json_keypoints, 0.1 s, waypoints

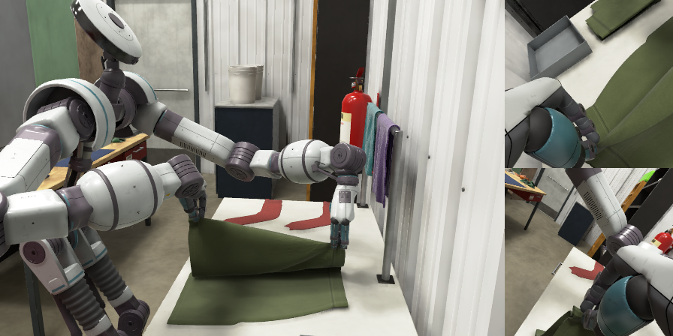R 403 -164 1023, 1 32 -95, 1 95 32, 0, tips 20 54 151, 28 70 154, 6 69 152. L 821 -101 941, 0 19 -98, 0 98 19, 0, tips 22 -56 151, 32 -70 155, 6 -67 153. Base. Camera 729 -1372 1502, -13 96 -26, 99 13 0
{"right": {"points": [402.4, -203.2, 1136.5, 403.0, -173.9, 1019.7, 403.1, -155.0, 1026.2], "thumb": [20.0, 54.4, 150.6], "index": [28.2, 69.5, 153.9], "middle": [6.0, 69.4, 152.5]}, "left": {"points": [821.2, -124.1, 1059.2, 820.6, -91.4, 943.3, 820.6, -111.1, 939.5], "thumb": [22.2, -55.6, 150.7], "index": [31.7, -70.2, 155.1], "middle": [6.1, -67.4, 152.7]}, "base": [0.0, 0.0, 0.000]}

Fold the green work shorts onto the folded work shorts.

{"right": {"points": [404.0, -251.0, 1119.5, 404.4, -218.5, 1003.6, 404.6, -199.8, 1010.5], "thumb": [24.9, 79.0, 139.3], "index": [29.1, 49.2, 145.7], "middle": [6.5, 62.4, 149.3]}, "left": {"points": [822.1, -152.9, 1049.9, 821.5, -117.2, 934.9, 821.5, -136.7, 930.6], "thumb": [25.9, -79.6, 139.4], "index": [29.0, -47.2, 144.9], "middle": [6.7, -60.1, 149.4]}, "base": [0.0, -0.3, 0.000]}
